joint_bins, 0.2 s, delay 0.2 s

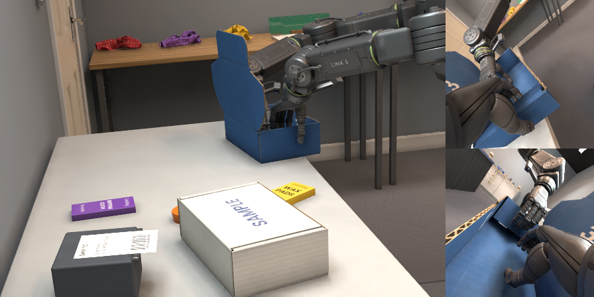R joints 79 25 -91 62 139 -54 -78, 582 -8 822, 0 33 -94, -4 94 33, 48, tips 16 9 101, 17 70 105, 3 70 105, -10 70 102, -23 72 91. L joints 98 40 -109 94 114 -44 -33, 529 88 847, -1 3 -100, -25 97 3, 48, tips 13 -9 105, 17 -70 105, 3 -71 105, -10 -70 102, -23 -72 92. Torso joints 610. Base. Camera 829 1513 1270, -9 -95 -29, -99 11 -7

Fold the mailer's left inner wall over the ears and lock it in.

128 128 128 128 128 128 128 187 129 128 127 128 128 128 128 128 128 128 128 128 128 128 128 127 132 125 134 116 140 129 109 128 125 127 128 131 128 128 131 128 128 129 128 128 131 128 128 128 128 128
